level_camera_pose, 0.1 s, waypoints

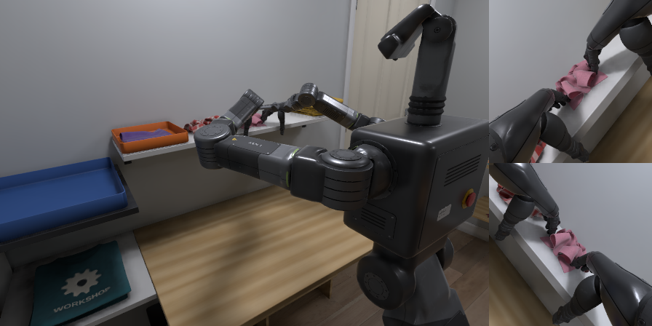R 109 276 1183, -23 92 31, -72 -37 58, 96, tips 15 -10 124, 21 101 126, 4 104 126, -13 105 121, -28 103 103. L -22 278 1118, -17 92 34, 18 37 -91, 96, tips 15 11 124, 21 -104 125, 4 -104 126, -13 -104 122, -28 -100 105. Base. Camera 1493, -2 35 94, 100 5 0
R527569546477592531428463558096t500500500i500500500m500500500r500500500l500500500 L494569530483592534518537409096t500500500i500500500m500500500r500500500l500500500 B500500500

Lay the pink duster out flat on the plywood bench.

R527570546i500502499 L495571529483592534518537409096l499497498 B500499500
